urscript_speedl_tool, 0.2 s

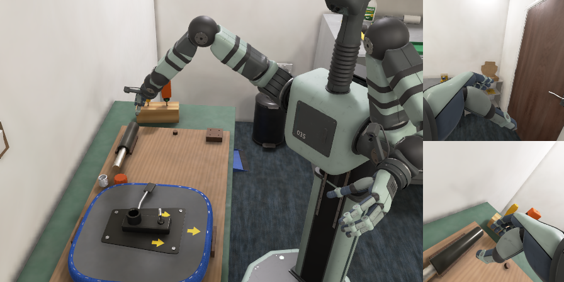R -275 800 1347, -34 94 -1, -15 -5 99, 53, tips 13 7 104, 17 72 105, 3 73 105, -11 73 102. L 242 522 532, -88 47 -7, 5 23 97, 81, tips 13 10 103, 18 -89 104, 3 -89 105, -11 -90 102. Base. Camera 992, 1 58 82, 100 -2 0

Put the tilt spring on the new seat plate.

speedl(in_tool([0.068, -0.196, 0.086, 0.02, 0.30, 0.06]), a=5) # right
rq_move(85) # right
set_thumb([0.000, 0.000, 0.000]) # right
set_index([0.000, 0.000, 0.000]) # right
set_middle([0.000, 0.000, 0.000]) # right
set_ring([0.000, 0.000, 0.000]) # right
speedl(in_tool([0.000, 0.000, 0.000, 0.00, 0.00, 0.00]), a=5) # left
rq_move(0) # left
set_thumb([0.000, 0.000, 0.000]) # left
set_index([0.000, 0.000, 0.000]) # left
set_middle([0.000, 0.000, 0.000]) # left
set_ring([0.000, 0.000, 0.000]) # left
set_base([0.000, 0.000, 0.00])
